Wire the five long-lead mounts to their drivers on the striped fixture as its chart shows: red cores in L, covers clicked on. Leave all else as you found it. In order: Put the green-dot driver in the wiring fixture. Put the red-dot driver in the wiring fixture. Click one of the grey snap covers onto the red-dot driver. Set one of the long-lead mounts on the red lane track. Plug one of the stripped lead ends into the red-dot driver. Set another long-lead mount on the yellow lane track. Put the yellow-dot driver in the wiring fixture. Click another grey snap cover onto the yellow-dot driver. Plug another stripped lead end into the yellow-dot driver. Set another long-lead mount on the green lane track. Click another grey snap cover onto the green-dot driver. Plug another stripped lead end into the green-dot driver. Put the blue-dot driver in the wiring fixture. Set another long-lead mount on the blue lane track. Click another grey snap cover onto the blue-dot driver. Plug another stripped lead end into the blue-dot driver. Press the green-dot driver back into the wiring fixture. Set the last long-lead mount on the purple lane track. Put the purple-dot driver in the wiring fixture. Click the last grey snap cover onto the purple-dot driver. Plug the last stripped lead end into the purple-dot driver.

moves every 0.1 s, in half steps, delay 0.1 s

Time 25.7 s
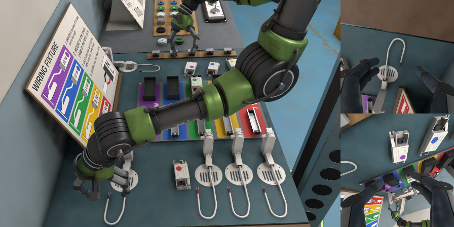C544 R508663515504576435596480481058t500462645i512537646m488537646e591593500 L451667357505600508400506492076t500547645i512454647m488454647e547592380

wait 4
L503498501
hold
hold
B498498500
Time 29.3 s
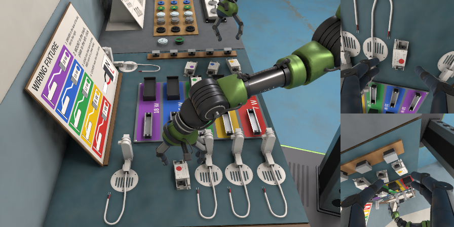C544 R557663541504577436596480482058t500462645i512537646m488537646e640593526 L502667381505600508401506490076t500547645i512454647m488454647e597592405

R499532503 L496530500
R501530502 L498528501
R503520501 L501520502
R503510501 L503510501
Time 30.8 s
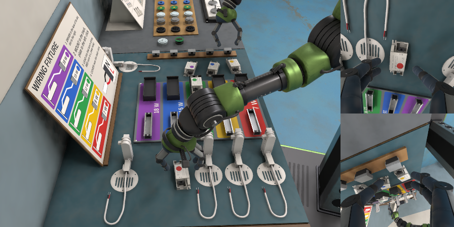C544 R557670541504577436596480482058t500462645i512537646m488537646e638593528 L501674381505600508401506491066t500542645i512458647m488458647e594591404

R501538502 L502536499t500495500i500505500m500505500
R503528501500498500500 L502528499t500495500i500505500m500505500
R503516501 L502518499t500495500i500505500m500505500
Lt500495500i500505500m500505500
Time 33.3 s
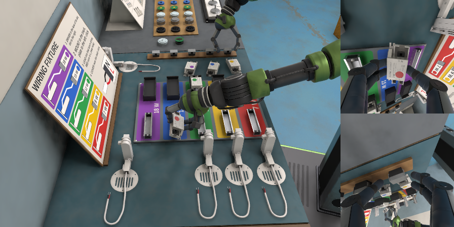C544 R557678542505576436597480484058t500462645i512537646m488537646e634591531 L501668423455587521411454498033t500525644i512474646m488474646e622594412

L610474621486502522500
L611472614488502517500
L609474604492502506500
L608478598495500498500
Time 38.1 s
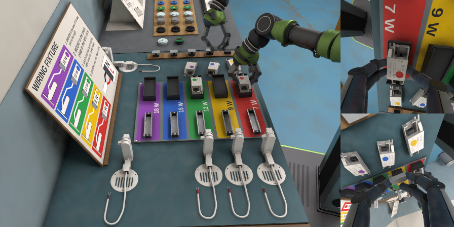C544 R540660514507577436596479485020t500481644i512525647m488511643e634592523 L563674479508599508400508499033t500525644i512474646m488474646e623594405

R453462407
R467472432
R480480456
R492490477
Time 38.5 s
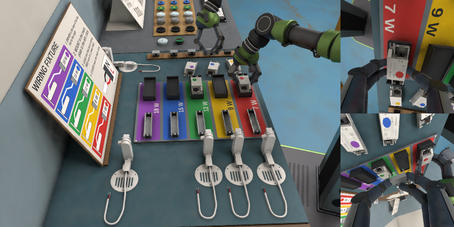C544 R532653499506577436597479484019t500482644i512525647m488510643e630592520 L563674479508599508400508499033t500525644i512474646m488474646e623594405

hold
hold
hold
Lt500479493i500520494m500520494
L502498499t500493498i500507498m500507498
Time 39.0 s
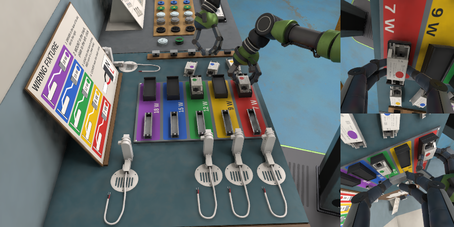C544 R530652496505576436597480484019t500482644i512525647m488510643e629591520 L563674479508599508400508499034t500525644i512474646m488474646e623594405

Lt500501500i500499500m500499500
Ri500481494 Lt500502500i500498500m500498500
L501498497t500503500i500497500m500497500
L501494497t500503500i500496500m500496500
L502484499t500513501i500488500m500488500
R502498499501500502500 L499470498501500502500
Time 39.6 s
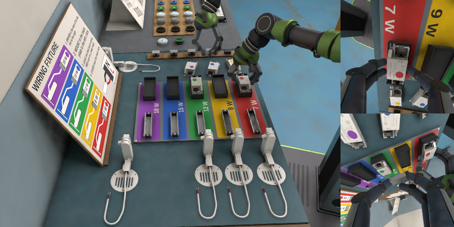C544 R530652496505576436597480484019t500481644i512525647m488510643e629591520 L563673478508599508400508499042t500529644i512470646m488470646e623594405

L486458493505500511500i500492500
L468452484512498521500
L441454467522496538500
L417458452532496551500t500501500
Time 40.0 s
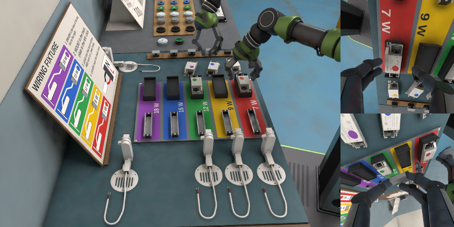C544 R530652496505577436597480484019t500481644i512525647m488510643e629591520 L560667477501599512400501499063t500540645i512461646m488460646e625594402

L399464442541498556500
L392470437545502556500
L396482435548504548500
L401494433549506539500
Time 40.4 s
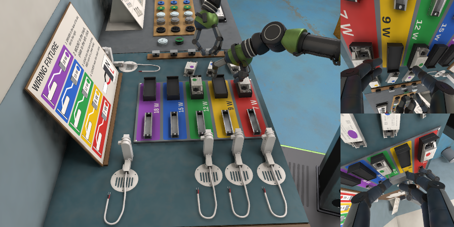C544 R530652496505577436597480484019t500481644i512525647m488510643e629591520 L541661468471590534404471494064t500541645i512460646m488460646e635591396

L411504429552510532500
L419506418554512528500
L441494399555514525500
L467478379554514522500
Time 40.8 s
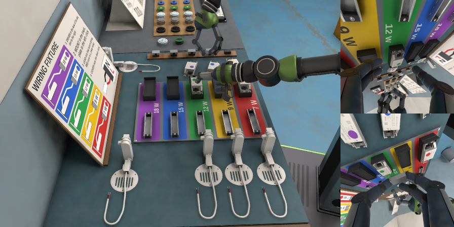C544 R530652496505577436597480484019t500481644i512525647m488510643e629591520 L526661457459569560410457489064t500541645i512460646m488460646e640592405

L507468365545516512500
L540462357535518504500
L568464355526520490500
L584472356520520480500
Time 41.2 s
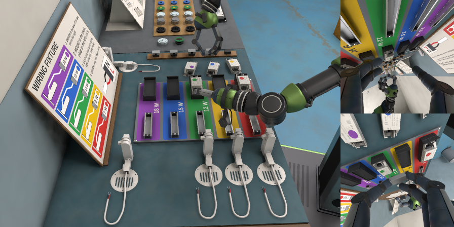C544 R530652496505577436597480484019t500481644i512525647m488510643e629591520 L526655435461548579412454485064t500541645i512460646m488460646e635593417

L595480360517518470500
L601488364515516465500
L607496368513514461500
L611504373510514460500
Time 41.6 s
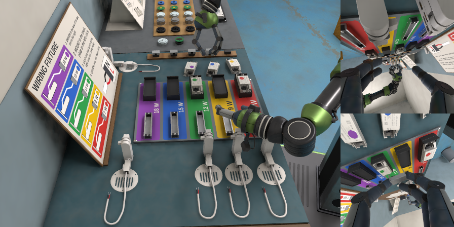C544 R530652496505577436597480484019t500481644i512525647m488510643e629591520 L542652412476545586405470490064t500541645i512460646m488460646e627594421

L615518382509512461500
L614530393508510464500
L596540417506506469500
L570540442504504476500
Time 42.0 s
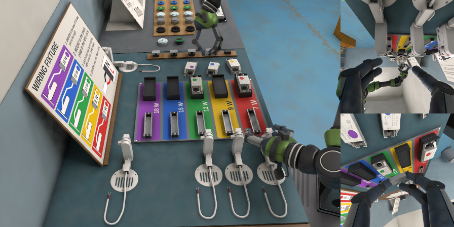C544 R530652496505577436597480484019t500481644i512525647m488510643e629591520 L561656393490543590401492493064t500541645i512460646m488460646e619594414

L541534468
L519522485
hold
L502504499
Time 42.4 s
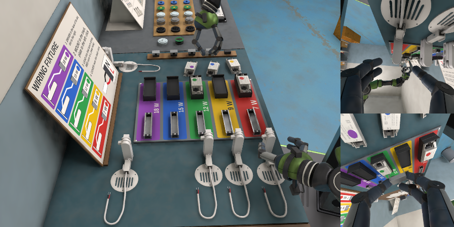C544 R530652496505577436597480484019t500481644i512525647m488510643e629591520 L568661387495542591400500494064t500541645i512460646m488460646e616594407

hold
hold
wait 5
L503498503
hold
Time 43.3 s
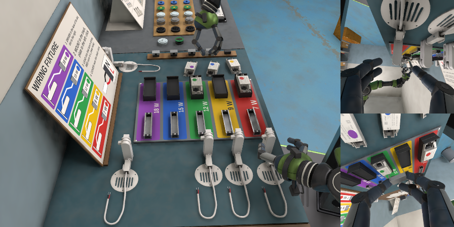C544 R530652496505577436597480484019t500481644i512525647m488510643e629591520 L568662387495542591400500495064t500541645i512460646m488460646e616594406

L503498503
hold
hold
L502502505t500495500i500505500m500505500
L502506510
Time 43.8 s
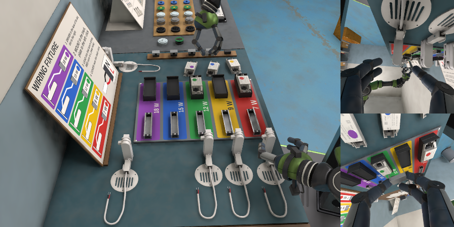C544 R530652496505577436597480484019t500481644i512525647m488510643e629591520 L568662387495542591400500495064t500541645i512460646m488460646e616594406

L502518523t500495500i500505500m500505500
L501528537t500495500i500505500m500505500
L501534546t500495500i500505500m500505500
Rt500509497 L502536548t500495500i500505500m500505500
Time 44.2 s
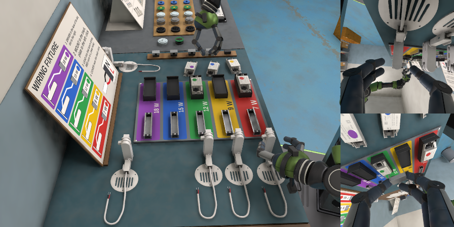C544 R530652496505577436597480484019t500481644i512525647m488510643e629591520 L568665391495542591400500495052t500535645i512466646m488466646e616594408

L502532543t500495500i500505500m500505500
L502526534t500495500i500505500m500505500
L503516521t500495500i500505500m500505500
L502508510t500495500i500505500m500505500
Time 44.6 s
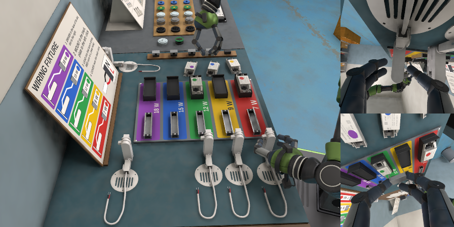C544 R530652496505577436597480484019t500481644i512525647m488510643e629591520 L568670398495542591400500495040t500529645i512472647m488471646e617594410

Lt500495500i500505500m500505500
Lt500495500i500505500m500505500
Lt500495500i500505500m500505500
Lt500495500i500505500m500505500
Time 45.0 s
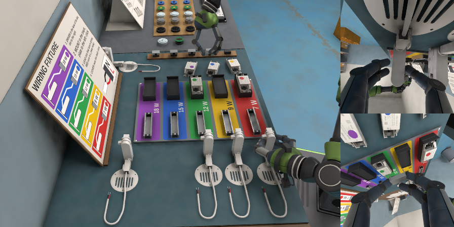C544 R530652496505577436597480484019t500481644i512525647m488510643e629591520 L568671399495542591400500495029t500523645i512477646m488477646e617594410

Lt500495500i500505500m500505500
Lt500501500i500505500m500505500
L502494499t500495498i500504499m500504499
L501488497t500482492i500512495m500512495
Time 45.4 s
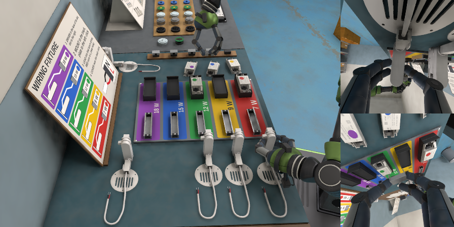C544 R530652496505577436597480484019t500481644i512525647m488510643e629591520 L568671399495542591400500495024t500522646i512481647m488481647e617594410

L497472493497498503500t500471486i500519492m500519492
L487458486494496505500t500469484i500523490m500522490
Rt500509498i500480493 L462448469483490516500t500471485m500523490
L431444454470482527500t500472486i500524489
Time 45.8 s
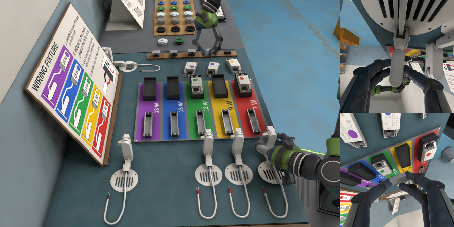C544 R530652496505577436597480484019t500481644i512525647m488510643e629591520 L567667397493544589400498493019t500518644i512482646m488481646e618594413

L398444450461474540500
L375446458455470547500
L359448479452468550500
Rt500511496i500483494 L350452502452468550500
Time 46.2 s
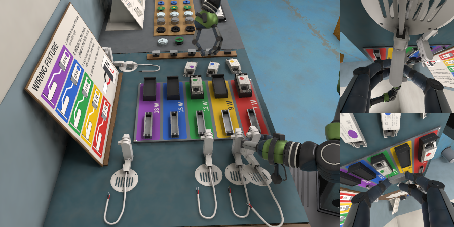C544 R530652496505577436597480484020t500480645i512523646m488510643e629591520 L549658389471559575405474483019t500518644i512482646m488481646e621594417

L347460530451468546500
L350470552450468540500
L364484577447472528500
L384500597446474516500
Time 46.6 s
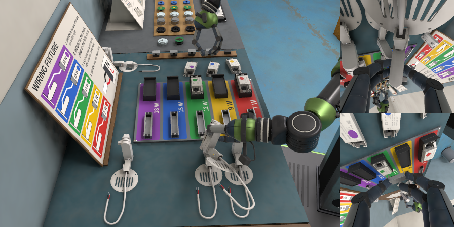C544 R530652496505577436597480484020t500480645i512523646m488510643e629591520 L522652393444566550418446480019t500518644i512482646m488481646e628594421

L419516611442478502500
L453524618439480492500
L501530618438482484500
L545530614437484478500
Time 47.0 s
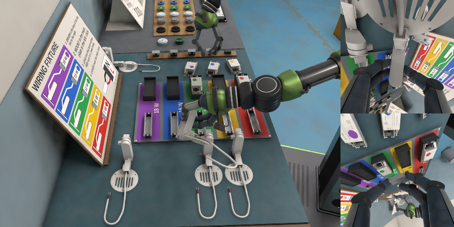C544 R530652496505577436597480484020t500480645i512523646m488510643e629591520 L507655410439577518421440490019t500518644i512482646m488481646e635593416

L589528596440486474500
L621528573447488471500
L641530546456490465500
L648530525462490460500
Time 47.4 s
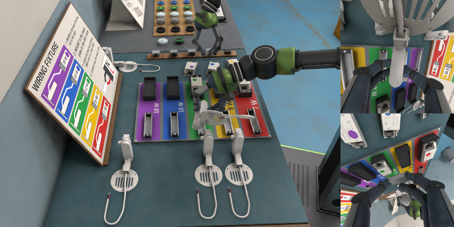C544 R530652496505577436597480484020t500480645i512523646m488510643e629591520 L522660425451586486413450501019t500518644i512482646m488481646e640592405

L652532510468488453500t500473487
L652532501472488447500
L643526497477488445500
L632520495480490446500
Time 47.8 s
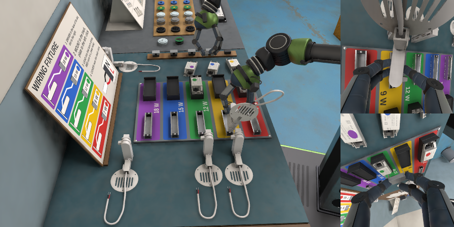C544 R530652496505577436597480484020t500480645i512523646m488510643e629591520 L547666427475591467403475503019t500518644i512482646m488481646e641590395

L599514497485492456500
L565508497490494469500
L532504499
hold
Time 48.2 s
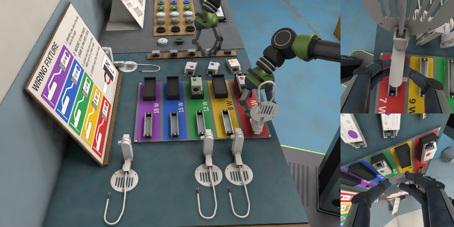C544 R530652496505577436597480484020t500480645i512523646m488510643e629591520 L564668426498591458400498500019t500518644i512482646m488481646e639589391

hold
hold
L502498499
hold
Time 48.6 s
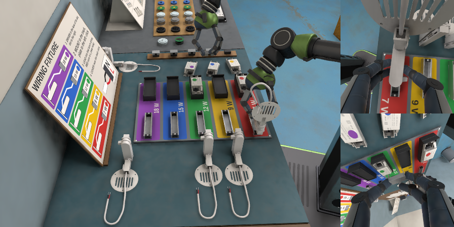C544 R530652496505577436597480484020t500480645i512523646m488510643e629591520 L564668426500591458400500499019t500518644i512482646m488481646e639590391

hold
hold
hold
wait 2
L501500502499500498500
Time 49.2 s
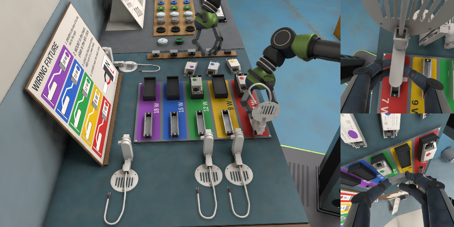C544 R530652496505577436597480484020t500480645i512523646m488510643e629591520 L564668426500591458400500499019t500518644i512482646m488481646e639590391

L500502509497498499500
L499504522497496497500
L499508536496496495500
L497512543495494494500t500474488i500525488m500524489
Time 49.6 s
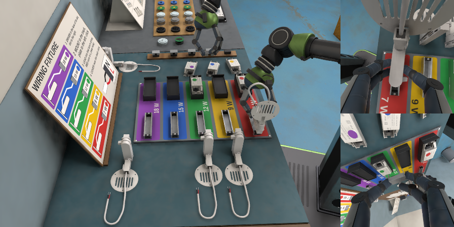C544 R530652496505577436597480484020t500480645i512523646m488510643e629591520 L564669428502590457400501498019t500518644i512482646m488481646e638590392

L497516543495494494500
L498518534
L501522522
L502522510499498498500
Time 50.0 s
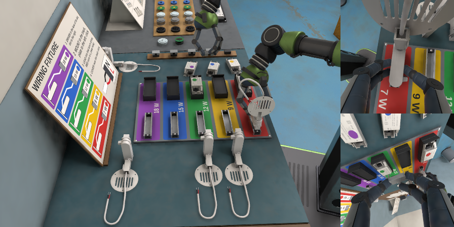C544 R530652496505577436597480484020t500480645i512523646m488510643e629591520 L564672434506589455400504495019t500518644i512482646m488482646e631592397

L503524503
L503524501
L502526499
L501524497
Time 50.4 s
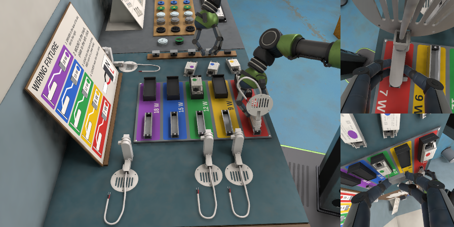C544 R530652496505577436597480484020t500480645i512523646m488510643e629591520 L564675435506589454400504494019t500518644i512482645m488482646e629593400

R500500500 L501528497t500472485i500522491m500523490
hold
L501524497
L504516498
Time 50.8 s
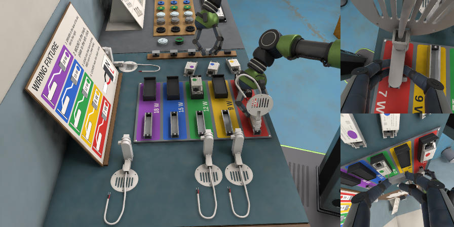C544 R531652496505577436597481484020t500480645i512523646m488510643e629591520 L564676435506588453400504494019t500517643i512481645m488481646e628593401

L504510498
L504506498
L504506498
L504506498
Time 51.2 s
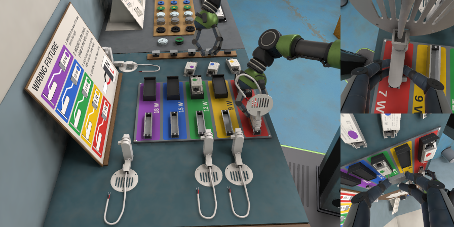C544 R530652496505577436597480484020t500480645i512523646m488510643e629591520 L563676435507588454400505494019t500517642i512481645m488480646e628593400

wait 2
L504504498
L504500498
L504490498
L504480498
L502470499
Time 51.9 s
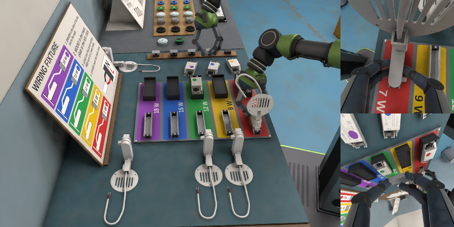C544 R530652496505577436597480484020t500480645i512523646m488510643e629591520 L564675435507589454400505494019t500517643i512481645m488480646e629593400

L502468499t500474487i500525490
L502472499
L502482499
hold
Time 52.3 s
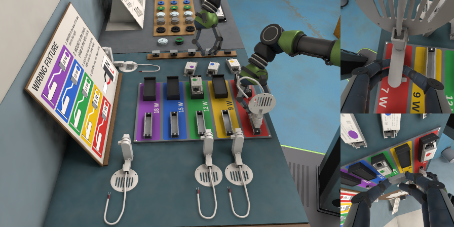C544 R530652496505577436597480484020t500480645i512523646m488510643e629591520 L564671435507589455400505494019t500517643i512481646m488480646e630593398

hold
hold
hold
hold
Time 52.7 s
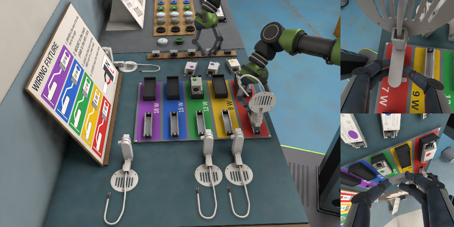C544 R530652496505577436597480484020t500480645i512523646m488510643e629591520 L564670435507589455400505494019t500517643i512481646m488480646e630593398

hold
hold
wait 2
L501500502502500499500
L501504502504500498500
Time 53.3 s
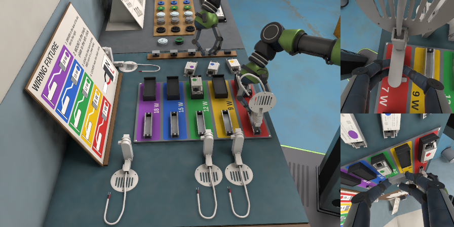C544 R530652496505577436597480484020t500480645i512523646m488510643e629591520 L564670435507589455400505494019t500517643i512481646m488480646e630593398

L498508501506500499500
L500516500506500499500
L500520500
L502524499
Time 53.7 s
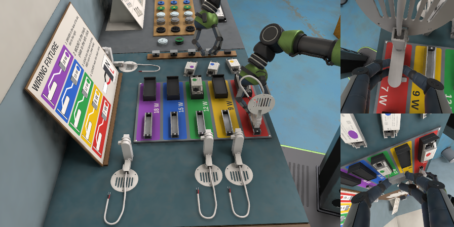C544 R530652496505577436597480484020t500480645i512523646m488510643e629591520 L563672435507590457400506495019t500517643i512481646m488480646e631593398

L503524501
L503524501
L502526499
L500522500
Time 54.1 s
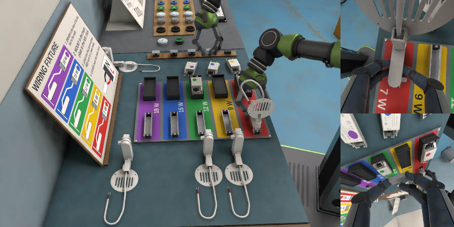C544 R530652496505577436597480484020t500480645i512523646m488510643e629591520 L564676435508590458400506494019t500517643i512481646m488480646e630593399

L502518499
L502516499
Rt500512496i500484495
L502506499
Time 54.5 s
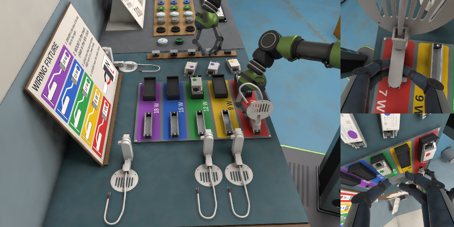C544 R531652496505577436597480484020t500480645i512523646m488510643e629591520 L564677435507590458400506495019t500517643i512481646m488480646e629593400

L502500499
L502498499
L502496499
hold
